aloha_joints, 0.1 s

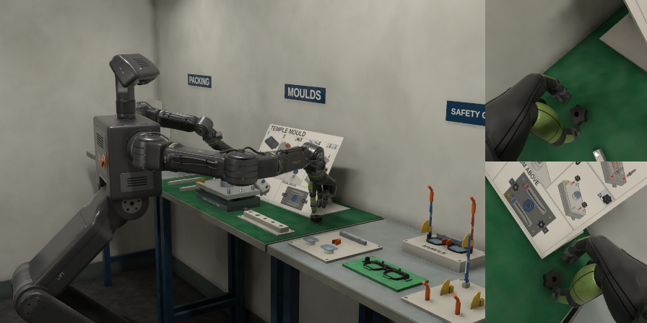R joints 85 56 -86 80 98 -54 -17, 583 -297 55, 0 1 -100, 79 61 0, 50, tips 15 15 124, 24 79 126, 6 79 126, -10 41 65, -21 39 59. L joints 104 67 -110 111 62 -60 60, 509 320 56, -1 -1 -100, -99 -11 1, 50, tips 15 -14 124, 23 -79 126, 6 -79 125, -10 -40 66, -21 -39 60. Torso joints 310. Base. Camera -385 -1927 600, 38 90 -20, 92 -39 -1
[1.811, 1.176, -1.912, 1.933, 1.078, -1.041, 1.040, 0.52, 0.015, -0.014, 0.124, 0.023, -0.079, 0.126, 0.006, -0.079, 0.125, -0.010, -0.040, 0.066, -0.021, -0.039, 0.060, 1.484, 0.985, -1.492, 1.398, 1.707, -0.945, -0.300, 0.52, 0.015, 0.015, 0.124, 0.024, 0.079, 0.126, 0.006, 0.079, 0.126, -0.010, 0.041, 0.065, -0.021, 0.039, 0.059, 0.310, 0.000, 0.000, 0.000]

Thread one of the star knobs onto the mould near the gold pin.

[1.788, 1.177, -1.917, 1.942, 1.036, -1.024, 1.067, 0.52, 0.015, -0.014, 0.124, 0.024, -0.079, 0.126, 0.006, -0.080, 0.125, -0.010, -0.040, 0.066, -0.021, -0.039, 0.059, 1.484, 0.985, -1.492, 1.398, 1.707, -0.945, -0.300, 0.52, 0.015, 0.014, 0.124, 0.024, 0.079, 0.126, 0.006, 0.079, 0.126, -0.010, 0.041, 0.065, -0.022, 0.039, 0.059, 0.310, 0.000, 0.000, 0.000]
